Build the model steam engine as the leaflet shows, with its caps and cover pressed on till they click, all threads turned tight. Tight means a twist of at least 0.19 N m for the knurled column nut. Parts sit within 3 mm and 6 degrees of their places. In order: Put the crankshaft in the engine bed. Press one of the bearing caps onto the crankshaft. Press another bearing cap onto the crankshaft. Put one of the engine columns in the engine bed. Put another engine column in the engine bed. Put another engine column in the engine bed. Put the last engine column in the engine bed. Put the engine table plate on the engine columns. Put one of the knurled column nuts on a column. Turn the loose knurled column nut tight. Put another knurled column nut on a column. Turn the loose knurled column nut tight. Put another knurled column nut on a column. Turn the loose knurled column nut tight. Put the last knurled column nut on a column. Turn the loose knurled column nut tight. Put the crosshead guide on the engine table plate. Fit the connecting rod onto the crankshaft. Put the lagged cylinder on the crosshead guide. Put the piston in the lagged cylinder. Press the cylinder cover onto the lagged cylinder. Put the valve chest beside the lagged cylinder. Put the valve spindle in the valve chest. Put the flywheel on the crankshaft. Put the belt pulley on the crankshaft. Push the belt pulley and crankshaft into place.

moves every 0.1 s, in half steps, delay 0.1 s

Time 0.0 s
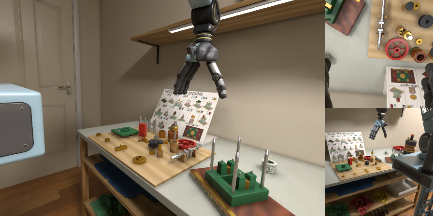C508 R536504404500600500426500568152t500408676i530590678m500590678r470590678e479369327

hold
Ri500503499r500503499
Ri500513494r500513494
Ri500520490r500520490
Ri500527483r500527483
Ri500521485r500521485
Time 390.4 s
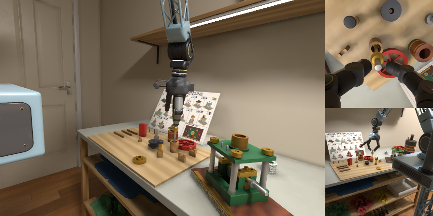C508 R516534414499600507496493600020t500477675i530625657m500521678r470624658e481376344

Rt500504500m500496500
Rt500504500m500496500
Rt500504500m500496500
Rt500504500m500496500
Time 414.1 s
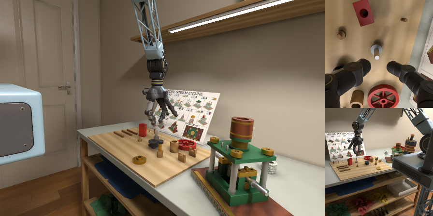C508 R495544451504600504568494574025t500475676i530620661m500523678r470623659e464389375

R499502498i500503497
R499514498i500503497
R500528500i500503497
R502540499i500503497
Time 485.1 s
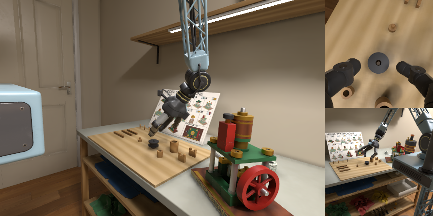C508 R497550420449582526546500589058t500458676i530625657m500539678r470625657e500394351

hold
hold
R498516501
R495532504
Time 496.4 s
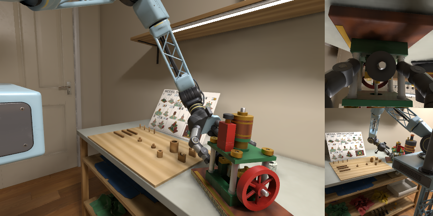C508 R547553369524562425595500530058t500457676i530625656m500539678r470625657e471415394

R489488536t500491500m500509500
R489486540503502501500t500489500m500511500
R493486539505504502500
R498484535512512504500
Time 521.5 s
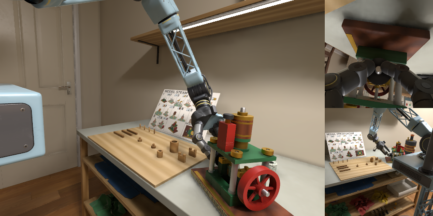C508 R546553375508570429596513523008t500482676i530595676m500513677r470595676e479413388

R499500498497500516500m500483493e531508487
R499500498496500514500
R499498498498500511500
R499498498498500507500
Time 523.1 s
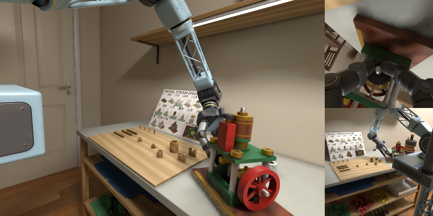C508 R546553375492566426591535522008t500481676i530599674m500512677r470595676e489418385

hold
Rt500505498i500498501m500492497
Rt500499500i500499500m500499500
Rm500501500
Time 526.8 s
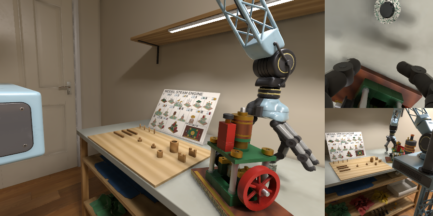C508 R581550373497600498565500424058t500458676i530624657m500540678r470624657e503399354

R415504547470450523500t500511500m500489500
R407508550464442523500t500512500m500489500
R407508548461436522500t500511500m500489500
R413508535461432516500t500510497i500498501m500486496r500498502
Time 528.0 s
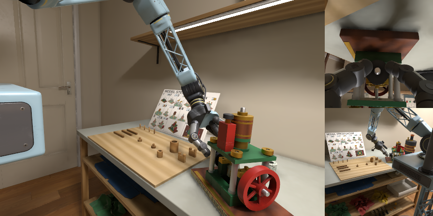C508 R546553378517571432597500524020t500477675i530625657m500521678r470625657e470412393

hold
R500500500
hold
R501500497t500501500m500499500
R501500491t500504500m500496500
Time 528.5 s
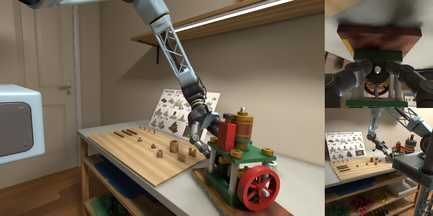C508 R546553377518571432597499524021t500477675i530625657m500521678r470625657e470412393

R502500487
R500500489t500504500m500496500
R501500496t500499500m500496500
Rm500496500
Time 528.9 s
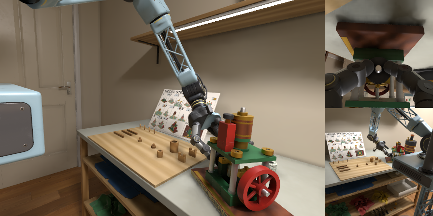C508 R546553375518571432597499524015t500480676i530625657m500518678r470625657e470412392

Rm500495500
Rm500495500
Rm500495500
Rt500501500m500497499
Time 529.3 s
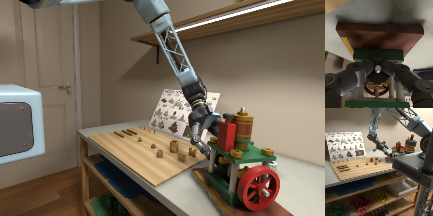C508 R546553375518571432597499525013t500478676i530625657m500514678r470625657e470412392

Rt500506498i500498502m500491496r500497502
Rt500510497i500494505m500485493r500493506
Rt500511496i500491507m500484492r500493506
R501498497499502498500t500511496i500492506m500484493r500492506
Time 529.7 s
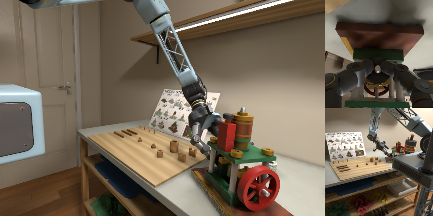C508 R546553375518571432597499524010t500479675i530622659m500512678r470622660e470412392

R501498497501500496500i500492506r500492506
R501498497502500493500i500492505r500492506
R501498497501500491500i500492505m500484493r500492505
R504498499501500491500i500492505r500492505
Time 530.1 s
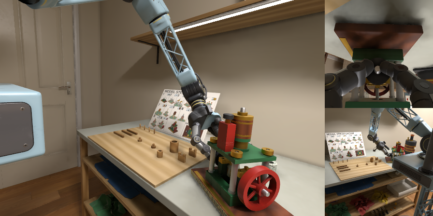C508 R546553375519571432597496524009t500479676i530612667m500511677r470612667e469412393

R504500499503498490500i500492505r500493504
R503498497501498491500i500492505r500493504e490496501
R501498497500498494500i500493504r500494503
Rr500495502
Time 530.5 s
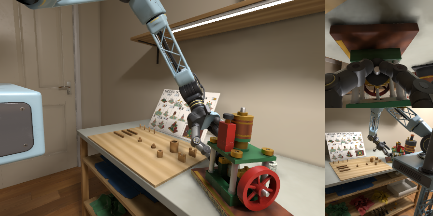C508 R547553375524571433597490523008t500479676i530602673m500510677r470603673e466412394

Rm500486494r500496502
Rr500496502
Ri500499500
hold
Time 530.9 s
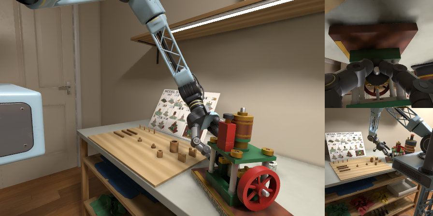C508 R547553375525570433597489524008t500479676i530598675m500510676r470597675e466411394

R501498497499500498500
R501498497501500496500i500498501r500499500
R499496498501498491500
R499496498502498489500
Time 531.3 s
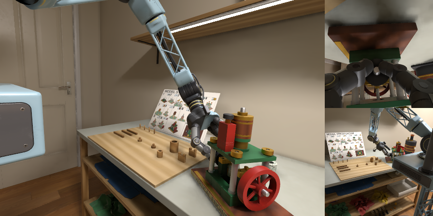C508 R547553375525570434596487523007t500479676i530596676m500509676r470595676e465412394

R499498498502498489500
R499498498502500489500
R499498498501500491500
R499498498500498494500
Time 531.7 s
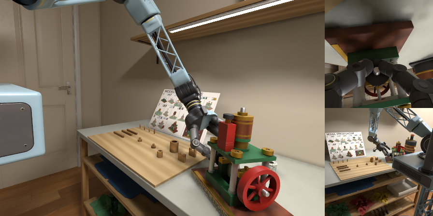C508 R547553375531570435595479523007t500479676i530595677m500509676r470595676e461412396

hold
hold
Rm500487494
Rt500508497i500508496m500493497r500508496
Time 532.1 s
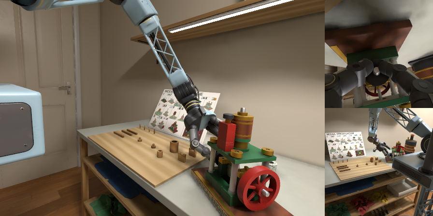C508 R547553375533569436594476523007t500479676i530595677m500509676r470595676e459412397

Rt500502499i500520488m500504500r500520489
Rt500497500i500521487m500512502r500520488
Rt500496500i500516489m500513502r500516489
Rt500496500i500513490m500513502r500514489
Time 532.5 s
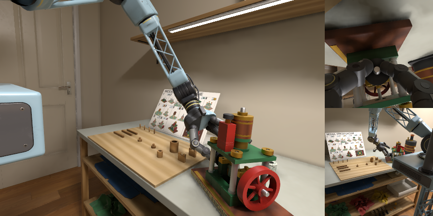C508 R547553375533569435594476523012t500478676i530611667m500513677r470611668e459412397

Rt500498500i500509493m500510501
Rm500508501
Rm500501500
Rm500497500
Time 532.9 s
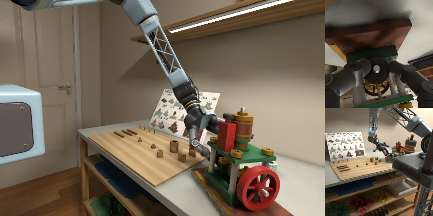C508 R547553375533569435594476524028t500475676i530625657m500526678r470624657e459412397

hold
Rm500497500
hold
hold
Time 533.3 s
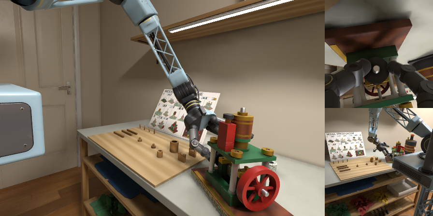C508 R547553375533569435594476524025t500475676i530625657m500523678r470625657e459412397

hold
hold
hold
hold
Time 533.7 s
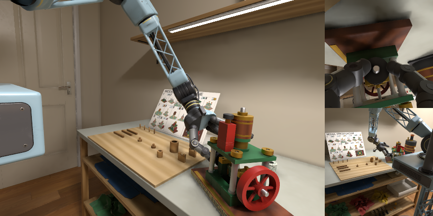C508 R547553375533569435594476524025t500475676i530625657m500523678r470625657e459412397

R497500499t500503500m500496500
R496500499t500505500m500494500
R496498499t500505500
R496498499t500501500m500498499
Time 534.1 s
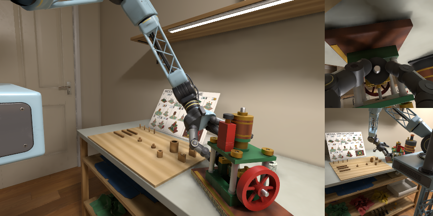C508 R547553375533569435594476524020t500477676i530625657m500520679r470625657e458412397

Rt500504498i500499501m500492496r500498502
R497500499500502500500t500508497i500495504m500485494r500493506
Rt500511496i500491507m500480492
Rt500511496r500492506
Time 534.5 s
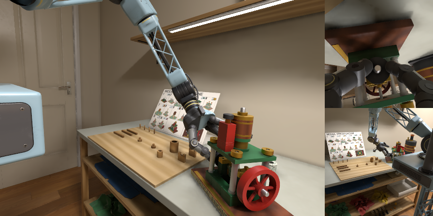C508 R546553375533569435594476523020t500478676i530623659m500521679r470623659e458412397

Ri500492506r500492506
Ri500492505r500492506
R499500498i500492505r500492505
Ri500492505r500492505
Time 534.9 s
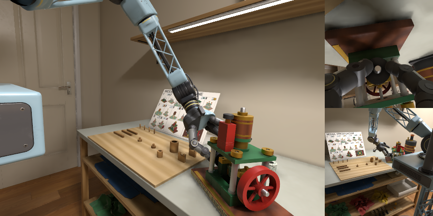C508 R546553375533569435594476523019t500478676i530612667m500521679r470613667e458412397

R500502500i500492505r500492505
Ri500492505r500492505
Ri500491504r500492504
R497500499
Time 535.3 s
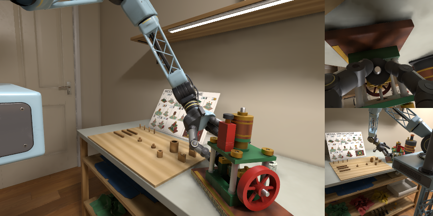C508 R546553375533569435594476523019t500479676i530603672m500520679r470603673e458412397

Ri500495502
Rr500497501
hold
hold
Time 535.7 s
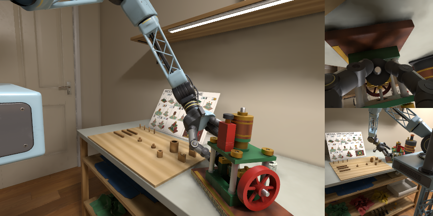C508 R546554375533569435594476523018t500479676i530595675m500520679r470597675e458412397

Rt500509496i500502499m500482493r500502499
Rt500504498i500513494m500490496r500514493
Rt500499500i500522487m500498499r500517491
Rt500497500i500521487m500501499r500521487
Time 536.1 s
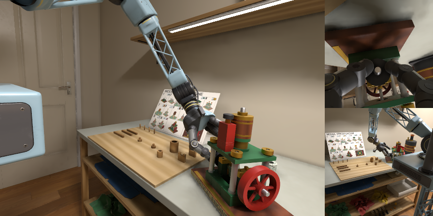C508 R546554375533569435594476523018t500479675i530599674m500520679r470599674e458412397

Rt500497501i500516489r500516489
Ri500510492m500501499r500511491
Rr500506494
Ri500503497
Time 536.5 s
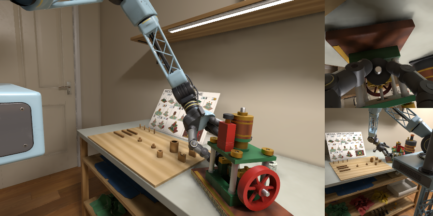C508 R546553374533569435594476523022t500477676i530622659m500522678r470621660e458412397

R500500500503498501500m500499500r500502498
R500498500506498504500i500503497
R500496500512498509500i500504496
R502496499519496512500
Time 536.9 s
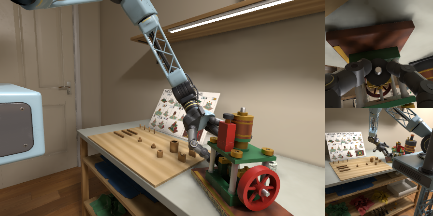C508 R546553375533570437594477523023t500476676i530622660m500523678r470624657e459411396

R502496499524494515500
R501494497527494516500
R501494496527496516500
R502494495525498517500
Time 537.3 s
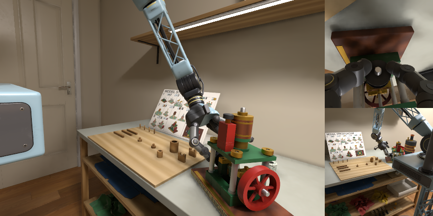C508 R546553375527582450596483524023t500476676i530622659m500522678r470625657e466401386

R501496496522498513500
R501498497517498511500
R499498498511498507500
hold
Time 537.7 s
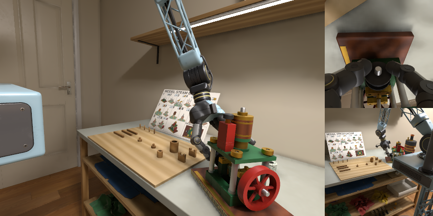C508 R546552374520591464596489524023t500476676i530622659m500522678r470624657e474392374

hold
hold
Rt500504500i500503497m500497500
R499498498500502500500t500506500m500495500
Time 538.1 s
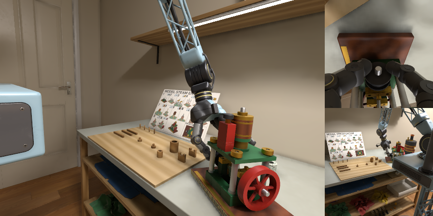C508 R546552374519592466596489524022t500476676i530622659m500522678r470624657e475391372

hold
Rt500506500i500503497m500495500
Rt500506500m500495500
Rt500506500m500495500
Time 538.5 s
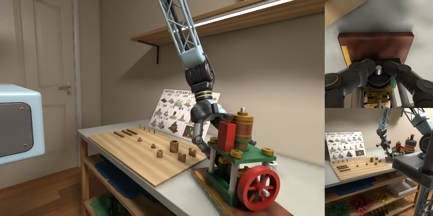C508 R546552374519592466597489523010t500483676i530621660m500516678r470624657e475391372

Rt500502499m500499499
Rt500505498i500503498m500492497r500498502
Rt500508496i500499501m500486494r500494505
Rt500511495i500494505m500482492r500493506
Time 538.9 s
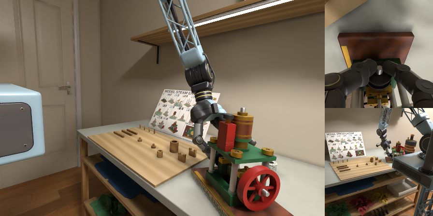C508 R546552374519592465597489523007t500485676i530622660m500515678r470624658e475391372

Ri500492506r500492506
Rt500511495i500491507m500483493r500492506
Ri500493505r500492506
Ri500492505r500492505
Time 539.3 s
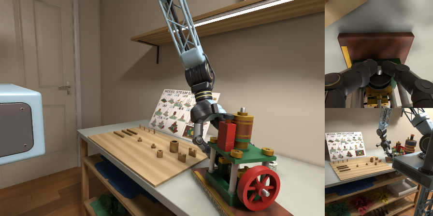C508 R546552374519592466597489523005t500486676i530613667m500514677r470614665e475391372

Rt500508497i500495503m500488495r500492505
Rt500504498i500495503m500493497r500492505
Rt500506498i500494503m500491497r500492505
Rt500507498m500489496r500492504
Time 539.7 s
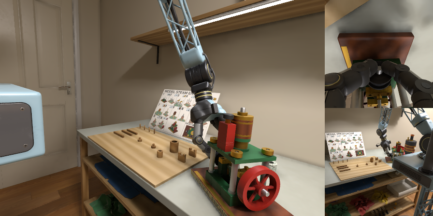C508 R546552374519592466597489523005t500486676i530606671m500514678r470604672e475391372

R501500497501500502500t500509497i500495502m500486495r500493503
Rt500510496i500495502m500484493r500495502
R501500497499500504500t500511495i500495502m500483492r500497502
R501500497497500510500i500495502r500498501
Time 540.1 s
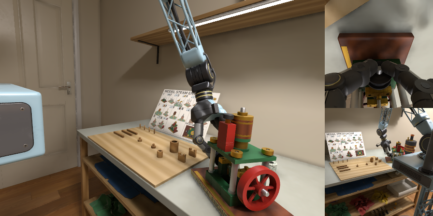C508 R546552374518592466597490523004t500486676i530598675m500514678r470596675e476391371

R501500497496500514500m500483493
R503500497496500514500
R503500497496500514500
R503500497496500512500
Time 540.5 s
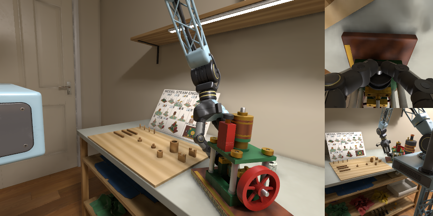C508 R546552375509593464597499524003t500487675i530595676m500513677r470594676e481392369

R503500497498500511500
hold
R501500496499502504500
hold
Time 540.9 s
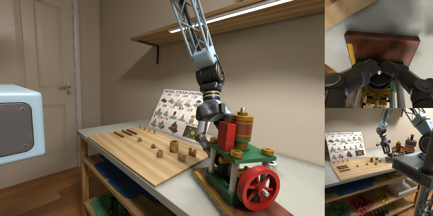C508 R546552375503593463597506524003t500487675i530594676m500513677r470595676e485394367

hold
hold
R501500496499500498500
R501500496501500496500
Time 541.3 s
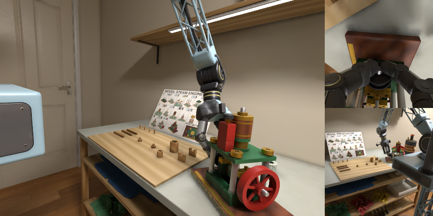C508 R546552375503593462597507523003t500487675i530594676m500513677r470595676e486394367

R501500496500500494500
R501500496502500493500
R501500496502500493500
hold
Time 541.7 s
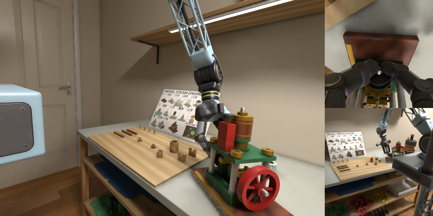C508 R546552375507593463597502523003t500487675i530594676m500513677r470595676e483393368

R501500496499500498500
R501500496499500498500
hold
hold
